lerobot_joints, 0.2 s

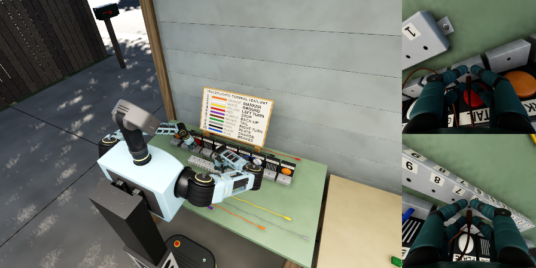R joints 62 31 -93 85 -124 55 120, 522 -89 69, 27 16 -95, -55 84 -1, 3, tips 19 -10 131, 19 10 131, -19 11 131, -19 -11 131. L joints 68 29 -98 64 -110 48 109, 609 182 68, 31 -8 -95, 40 92 5, 4, tips 19 10 131, 19 -10 131, -19 -11 131, -19 11 131. Torso joints 820. Base. Camera -274 -496 1154, 62 42 -66, 49 -87 -9
{"right_j1.pos": 61.8, "right_j2.pos": 31.2, "right_j3.pos": -93.1, "right_j4.pos": 85.0, "right_j5.pos": -123.8, "right_j6.pos": 54.8, "right_j7.pos": 119.9, "right_grip.pos": 3, "right_thumb_x.pos": 18.6, "right_thumb_y.pos": -9.8, "right_thumb_z.pos": 131.2, "right_index_x.pos": 18.6, "right_index_y.pos": 9.5, "right_index_z.pos": 130.9, "right_middle_x.pos": -18.6, "right_middle_y.pos": 11.3, "right_middle_z.pos": 131.5, "right_ring_x.pos": -18.6, "right_ring_y.pos": -11.2, "right_ring_z.pos": 131.5, "left_j1.pos": 68.2, "left_j2.pos": 29.3, "left_j3.pos": -97.9, "left_j4.pos": 63.6, "left_j5.pos": -109.7, "left_j6.pos": 47.9, "left_j7.pos": 109.3, "left_grip.pos": 3, "left_thumb_x.pos": 18.6, "left_thumb_y.pos": 10.3, "left_thumb_z.pos": 131.3, "left_index_x.pos": 18.6, "left_index_y.pos": -9.7, "left_index_z.pos": 130.8, "left_middle_x.pos": -18.6, "left_middle_y.pos": -11.3, "left_middle_z.pos": 131.5, "left_ring_x.pos": -18.6, "left_ring_y.pos": 11.3, "left_ring_z.pos": 131.5, "t1.pos": 819.9, "forward.pos": 0.0, "left.pos": 0.0, "turn_left.pos": 0.0}

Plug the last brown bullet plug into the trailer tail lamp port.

{"right_j1.pos": 61.8, "right_j2.pos": 31.2, "right_j3.pos": -93.1, "right_j4.pos": 85.0, "right_j5.pos": -123.8, "right_j6.pos": 54.8, "right_j7.pos": 119.9, "right_grip.pos": 3, "right_thumb_x.pos": 18.6, "right_thumb_y.pos": -10.4, "right_thumb_z.pos": 130.7, "right_index_x.pos": 18.6, "right_index_y.pos": 9.8, "right_index_z.pos": 131.0, "right_middle_x.pos": -18.6, "right_middle_y.pos": -18.7, "right_middle_z.pos": 114.0, "right_ring_x.pos": -18.6, "right_ring_y.pos": 16.8, "right_ring_z.pos": 114.5, "left_j1.pos": 67.7, "left_j2.pos": 28.8, "left_j3.pos": -98.0, "left_j4.pos": 62.6, "left_j5.pos": -109.8, "left_j6.pos": 47.4, "left_j7.pos": 109.0, "left_grip.pos": 3, "left_thumb_x.pos": 18.6, "left_thumb_y.pos": 10.0, "left_thumb_z.pos": 130.6, "left_index_x.pos": 18.6, "left_index_y.pos": -9.7, "left_index_z.pos": 130.6, "left_middle_x.pos": -18.6, "left_middle_y.pos": 15.7, "left_middle_z.pos": 116.5, "left_ring_x.pos": -18.6, "left_ring_y.pos": -15.2, "left_ring_z.pos": 116.5, "t1.pos": 819.9, "forward.pos": -0.1, "left.pos": -0.1, "turn_left.pos": 0.0}
